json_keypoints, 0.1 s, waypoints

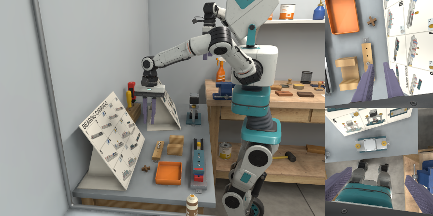R 302 -38 387, 0 0 -100, 0 -100 0, 128. L 445 491 169, 4 6 -100, 95 30 6, 23. Base. Camera -16 1461 623, 35 -87 -34, -93 -37 -2
{"right": {"points": [301.7, -37.9, 507.2, 301.8, 36.2, 387.3, 301.8, -111.8, 387.2]}, "left": {"points": [440.3, 483.3, 288.6, 465.4, 497.3, 170.1, 424.6, 484.4, 167.7]}, "base": [0.0, 0.0, 0.000]}

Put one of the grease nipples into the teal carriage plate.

{"right": {"points": [301.9, -38.0, 507.1, 301.9, 36.2, 387.2, 302.0, -111.8, 387.0]}, "left": {"points": [432.1, 475.9, 258.9, 453.8, 489.6, 139.7, 415.6, 470.2, 138.2]}}
